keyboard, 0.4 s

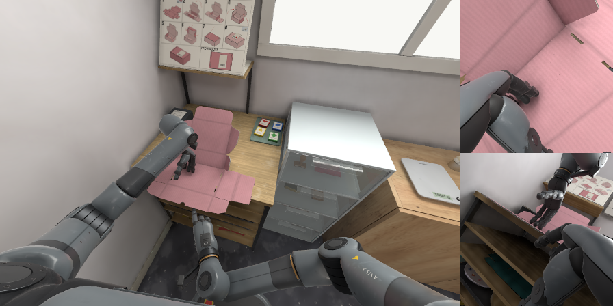R -122 680 251, -23 77 59, -12 -62 77, 71, tips 17 -13 122, 29 106 123, 6 44 75, -13 40 67. L -191 579 430, -22 81 -54, -28 -58 -76, 96, tips 17 13 122, 29 -101 125, 6 -101 125, -18 -106 121. Base. Camera 1378, 0 73 68, 100 0 0

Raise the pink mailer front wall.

R> d7 r62 w22 k6 q1 j1 x1 L> index 1 -5 -2 middle 0 -5 -2 ring 0 -1 -1
